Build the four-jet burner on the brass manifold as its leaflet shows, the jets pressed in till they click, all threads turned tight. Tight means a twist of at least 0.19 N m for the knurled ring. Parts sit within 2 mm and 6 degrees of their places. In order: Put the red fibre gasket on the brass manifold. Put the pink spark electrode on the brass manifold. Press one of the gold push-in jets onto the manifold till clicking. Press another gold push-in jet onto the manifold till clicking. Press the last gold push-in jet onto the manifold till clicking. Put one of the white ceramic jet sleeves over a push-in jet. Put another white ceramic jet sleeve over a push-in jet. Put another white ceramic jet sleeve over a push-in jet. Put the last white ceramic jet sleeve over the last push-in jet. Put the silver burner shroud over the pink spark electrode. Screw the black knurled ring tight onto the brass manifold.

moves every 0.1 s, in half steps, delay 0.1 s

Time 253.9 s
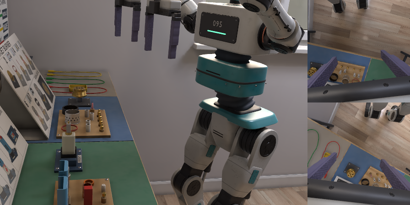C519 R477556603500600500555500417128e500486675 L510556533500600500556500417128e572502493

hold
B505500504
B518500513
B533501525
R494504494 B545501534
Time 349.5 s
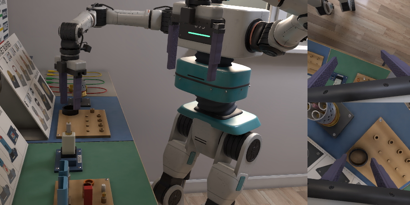C519 R433615547500600500573500432070e445538621 L529556469500600500568500427128e600509458

R500516500
hold
hold
R500500500
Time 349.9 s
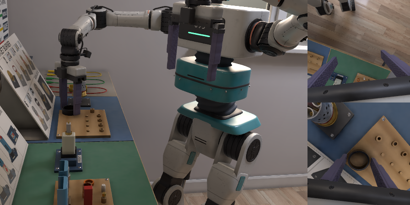C519 R433618547500600500573500432070e445539621 L529556469500600500568500427128e600509458

R500500500500500500460
R500500500500500500460
R500500500500500500460
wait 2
R500500500500500500460
R500496500500500500490
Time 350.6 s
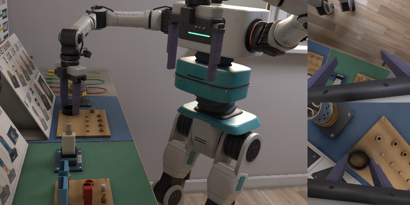C519 R433618547500600500573500432058e445539621 L529556469500600500568500427128e600509458

R500478500500500500490
R499456502500500500490e499476506
R501432510500496500500e501466517
R502418524500494500500e502464527
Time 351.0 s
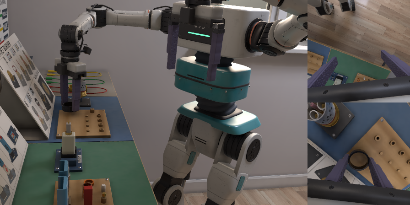C519 R433611548500600500574500432058e445534623 L529556469500600500568500427128e600509458

R503422549500490500500
R503434572501486498500
R503450586503486499500
R505462592503486502500
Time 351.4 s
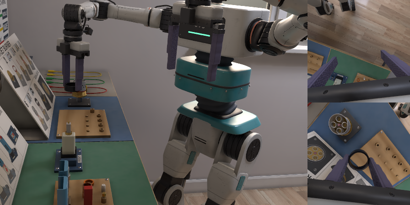C519 R433595560500600499579500439058e447530637 L529556469500600500568500427128e600509458

R504472594505486503500
R505484588505486503500
R503506560505490503500
R501526533505496503500
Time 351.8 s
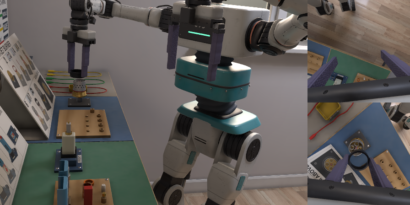C519 R434590579496600501585504448058e452531653 L529556469500600500568500427128e600509458

R502544513505498503500
R500548504
R502530501
R502508501499500502500
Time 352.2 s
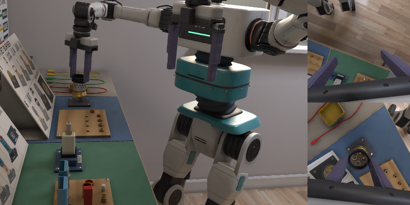C519 R434599582495600504586507449058e452533653 L529556469500600500568500427128e600509458

R500500500
hold
hold
R499504497
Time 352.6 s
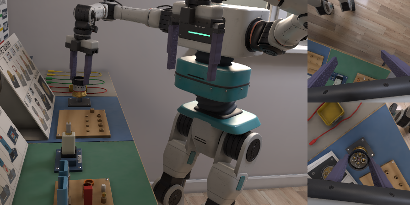C519 R434599582494600504586507449058e453533654 L529556469500600500568500427128e600509458

R499508497
R497508501
R496504502
R498504503498500499500
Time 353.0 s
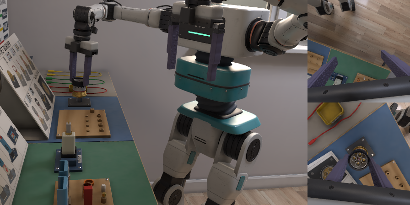C519 R434601582494600504586507449058e452533654 L529556469500600500568500427128e600509458

R499504502498500496500
R500502500497500493500
R501502498497500493500
hold
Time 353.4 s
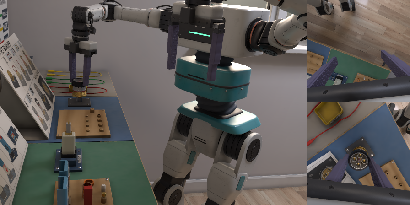C519 R434601582498600501586502449058e453534654 L529556469500600500568500427128e600509458

hold
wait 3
R502500501
hold
hold
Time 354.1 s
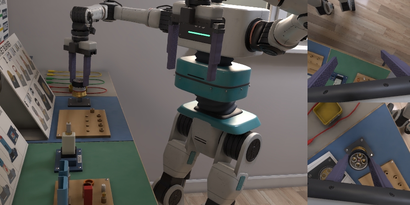C519 R434601582498600501586502449058e453534655 L529556469500600500568500427128e600509458

hold
R500518500498500499500
R500534500
R500532500499500497500
R502522501
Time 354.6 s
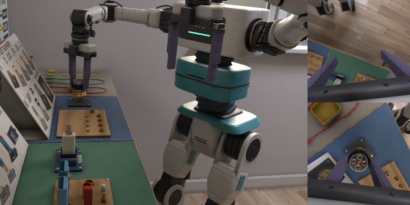C519 R434606582499600501586501449058e453535655 L529556469500600500568500427128e600509458

R500512500498500499500
hold
hold
hold
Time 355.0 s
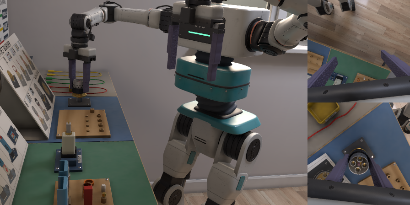C519 R434608582500600500586500449058e453535655 L529556469500600500568500427128e600509458

R502502501500544500500
R502502501500590500500e503496499
R502502501500604500500
R502502501500606500500
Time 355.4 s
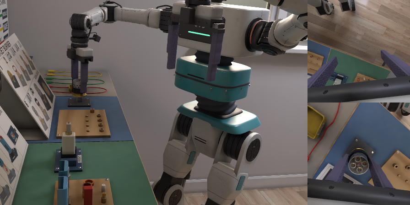C519 R434608582500600500547500412058e453535655 L529556469500600500568500427128e601509458

R502502501500606500500
R502502501500604500500
R502502501500604500500e500496500 Le502500501
R500502500498606499500
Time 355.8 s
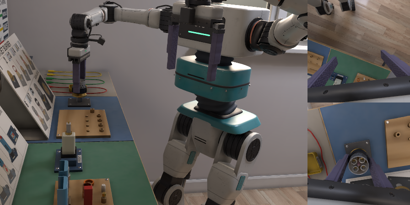C519 R434608582499600500469500405058e453535655 L529556469500600500568500427128e601509458

R500502500498606499500
R500502500500606500500
R501500498500604500500
R501500498500604500500e501498498
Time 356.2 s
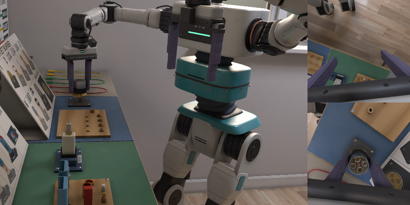C519 R434608582500600500409500457058e453535655 L529556469500600500568500427128e601509458

R501500498500606500500
R500500500500606500500
R500500500499606502500
R498500499499606502500e502496501
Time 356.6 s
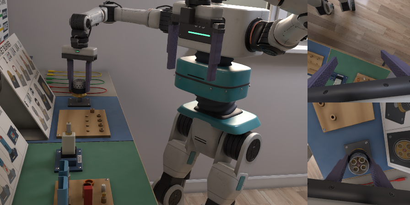C519 R435608582500600500407500537058e453535655 L529556469500600500568500427128e601509458

R498500499500604500500
R498500499499604502500
R498500499499606502500
R498500499500606500500
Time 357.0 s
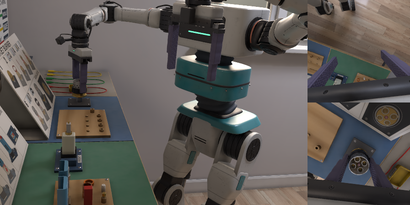C519 R435608582500600500463500593058e453535655 L529556469500600500568500427128e601509458

R498500499500604500500e499494497 Le499500502
R498500499500604500500
R498500499500606500500
R497500501500606500500
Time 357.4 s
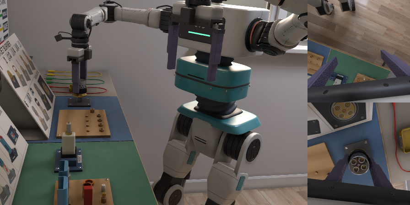C519 R435608582500600500541500591058e453535655 L529556469500600500568500427128e601509459

R499500502500606500500
R499500502500606500500
R499500502500606500500e500496500
R499500502500598500500 Le498504499
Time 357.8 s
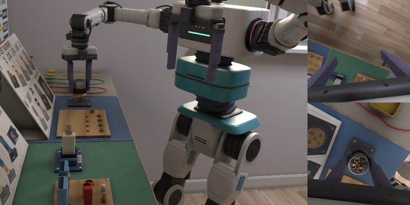C519 R435608582500600500595500532058e453535655 L529556469500600500568500427128e601508458

R499500502500560500500
hold
hold
hold
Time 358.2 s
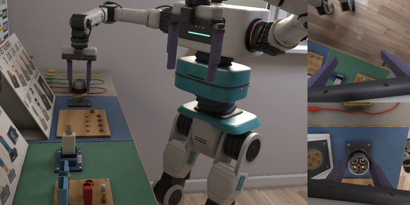C519 R434608582500600500600500506058e453536655 L529556469500600500568500427128e601509458

R499500502500500500510
R499500502500500500508
hold
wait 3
R501500498500492500500
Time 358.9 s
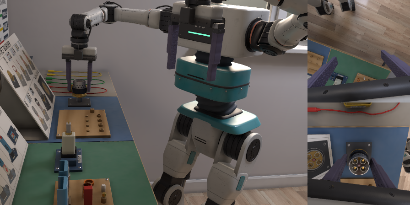C519 R434608582500600500600500506066e453536655 L529556469500600500568500427128e600509458

R501500498500454500500e501494498
R502500501500414500500
R500500500500398500500
R500500500500394500500
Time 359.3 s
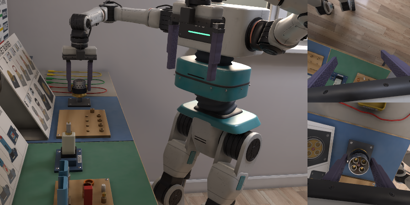C519 R435608582500600500587500549066e453535655 L529556469500600500568500427128e601509458

R500500500500392500500
R500500500500394500500
R500500500500394500500e500494500 Le499500502
R500500500500394500500
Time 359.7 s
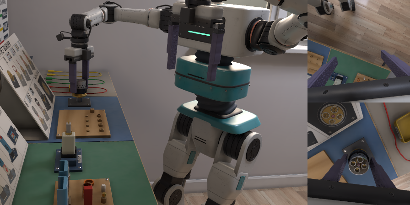C519 R435608582500600500524500597066e453535655 L529556469500600500568500427128e601509458

R500498500499394502500
R500500500500394500500
R500500500500394500500
R500500500500392500500
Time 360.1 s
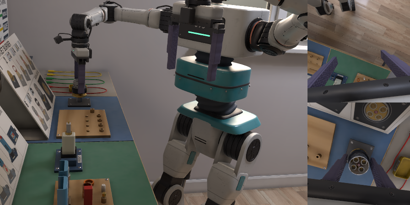C519 R434608582500600500445500584066e453535655 L529556469500600500568500427128e601509459

R500500500500392500500e502496501
R500500500500394500500
R500500500500394500500
R500502500500394500500
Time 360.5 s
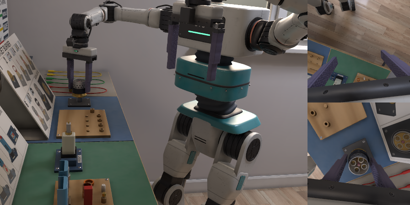C519 R434608582500600500401500516066e453535655 L529556469500600500568500427128e601508458

R500500500500394500500
R500500500500394500500e500494500 Le499500502
R500500500500394500500
R500498500500394500500
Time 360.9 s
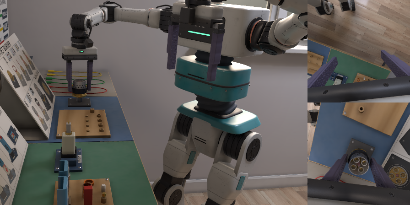C519 R434608582500600500421500439066e453535655 L529556469500600500568500427128e601509459

R500500500501394498500
R500502500500392500500
R500500500500392500500
R500498500500394500500e501496498
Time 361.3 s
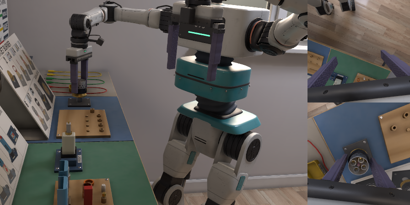C519 R434608582500600500491500400066e453535655 L529556469500600500568500427128e601508459

R500500500500394500500 Le498504499
R500500500500394500500
R500500500500394500500
R500500500500402500500e501494498
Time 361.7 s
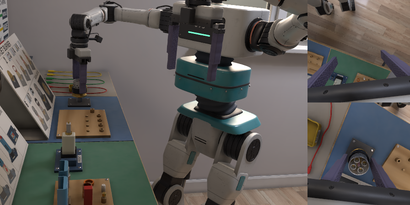C519 R434608582500600500567499426066e453535655 L529556469500600500568500427128e601509458

R500502500502440501500
R500500500502480501500
R500500500500496500500
hold
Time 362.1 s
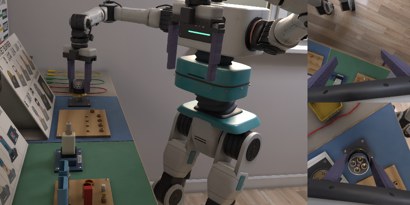C519 R435608582500600501590500455066e453535655 L529556469500600500568500427128e601509458

hold
R500500500500502500460
R500500500500502500460
R500500500500500500460
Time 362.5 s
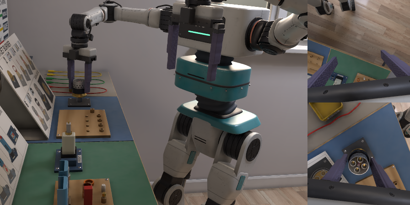C519 R434608582500600500589500455066e453535655 L529556469500600500568500427128e601509458

hold
R500500500500500500460
R500500500500500500490
R500500500500508500490
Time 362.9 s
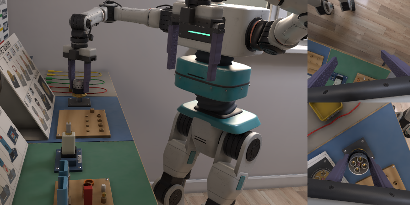C519 R434608582500600500589500455058e453535655 L529556469500600500568500427128e601509458

R500500500500546500490
R500500500500586500500
R500500500500604500500
R500500500500606500500
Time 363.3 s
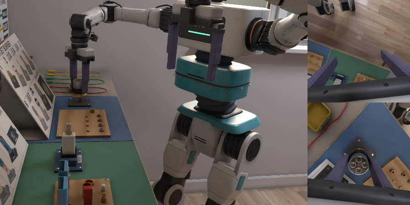C519 R434608582500600500561500421058e453535655 L529556469500600500568500427128e601509458

R500500500500606500500
R500500500500606500500e500494500 Le499500502
R500500500500606500500
R500500500500608500500
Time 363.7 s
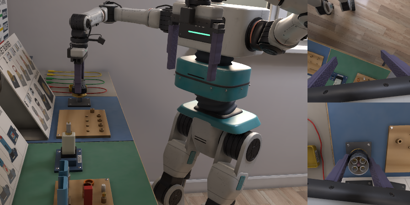C519 R434608582500600500484500401058e453535655 L529556469500600500568500427128e601509459

R500500500500608500500
R500500500500606500500
R500500500500606500500
R500500500500606500500e501496498
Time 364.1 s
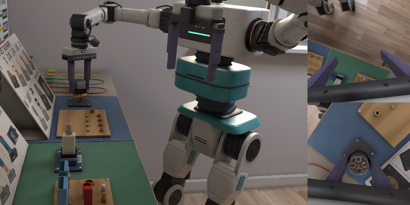C519 R434608582500600500417500445058e453535655 L529556469500600500568500427128e601509459

R500500500500608500500 Le498504499
R500500500500608500500
R500498500500606500500e501498498
R500498500500606500500
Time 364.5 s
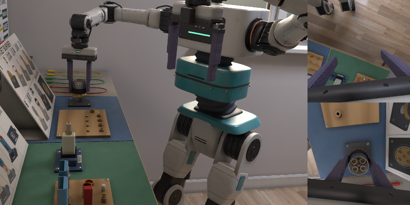C519 R434608582500600500403500524058e453535655 L529556469500600500568500427128e601509458

R500498500500606500500
R500498500500608500500
R500498500500608500500e498496499 Le499500502
R500498500500606500500
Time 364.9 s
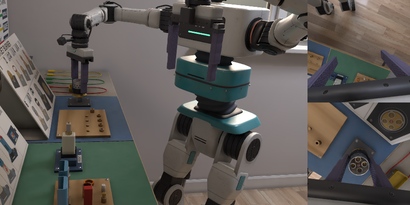C519 R435608582500600500452500588058e453535655 L529556469500600500568500427128e601509458

R500498500500606500500
R500498500500608500500
R500498500500608500500
R500498500500606500500e503494499
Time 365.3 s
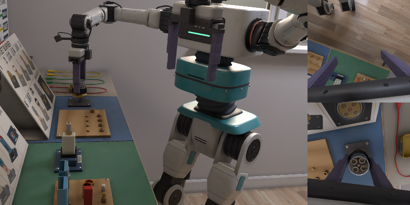C519 R435608582500600500532500595058e453535655 L529556469500600500568500427128e601509459

R500498500500606500500
R500498500500606500500
R500498500500606500500
R500498500500600500500
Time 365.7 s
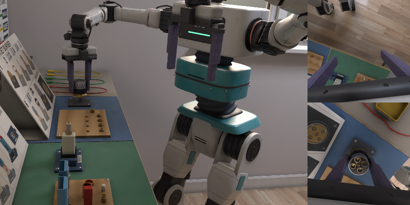C519 R434608582500600500591500542058e453535655 L529556469500600500568500427128e601509458

R500498500500562500500
hold
hold
R500498500500500500500
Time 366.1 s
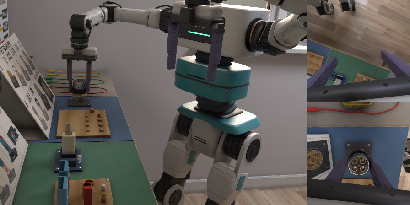C519 R434608582500600500600500506058e453535655 L529556469500600500568500427128e601509458

R500498500500500500510
R500498500500500500508
hold
hold
R500500500500494500500
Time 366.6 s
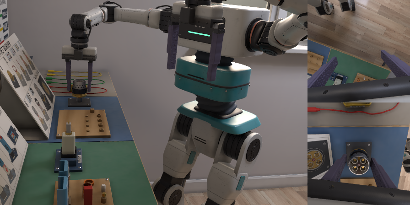C519 R434608582500600500600500506067e453535655 L529556469500600500568500427128e601509458

R500500500500454500500
R502500501500414500500e502494501 Le500502500
R501500503500398500500
R500500500500394500500
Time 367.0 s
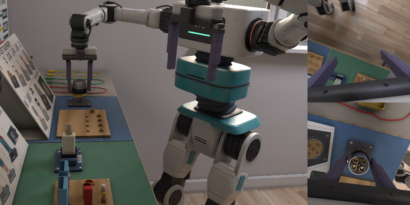C519 R434608582500600500588500548066e453535655 L529556469500600500568500427128e601509458

R500500500500392500500
R500500500500392500500
R500500500500394500500
R498500499500394500500e503494499
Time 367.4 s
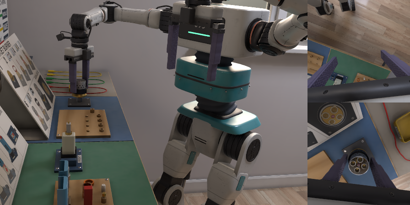C519 R435608582500600500524500597066e453535655 L529556469500600500568500427128e601509458

R500500500500394500500
R500500500500394500500
R500500500500394500500
R500500500500394500500
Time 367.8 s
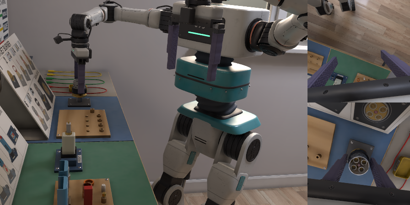C519 R434608582500600500446500584066e453535655 L529556469500600500568500427128e601509459

R500500500500392500500
R500500500500392500500e502498501
R500500500500394500500
R500500500500394500500
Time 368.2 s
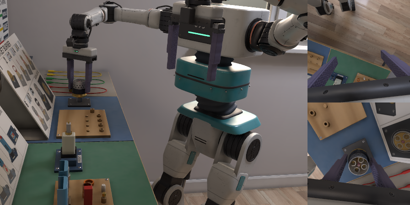C519 R434608582500600500401500517066e453535655 L529556469500600500568500427128e601509458

R500500500500394500500
R500500500500394500500e501496498
R500500500501394498500
R500500500501394498500
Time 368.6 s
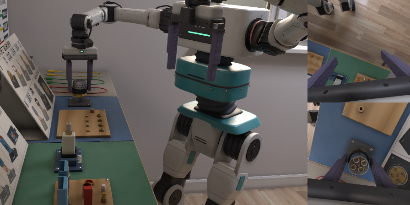C519 R434608582500600500420500439066e453535655 L529556469500600500568500427128e601508458

R500500500500392500500
R500500500500392500500
R500500500500394500500
R500500500500394500500e500494500 Le499500502
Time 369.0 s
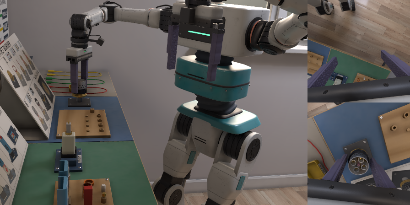C519 R434608582500600500491500400066e453536655 L529556469500600500568500427128e601509458

R500500500500394500500
R500498500500394500500
R500500500500394500500
R500502500500400500500
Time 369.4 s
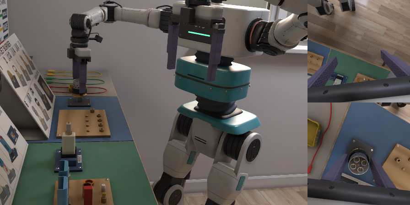C519 R435608582500600500567500425066e453535655 L529556469500600500568500427128e601509459

R500500500500438500500
hold
hold
hold
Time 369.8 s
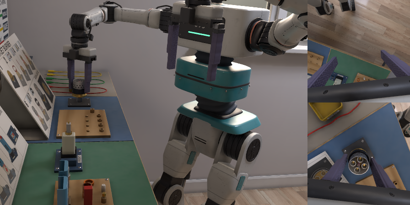C519 R434608582500600500589500455066e453535655 L529556469500600500568500427128e601509459

R500500500500500500460
R500500500500500500460
R500500500500500500460
hold
R500500500500500500490
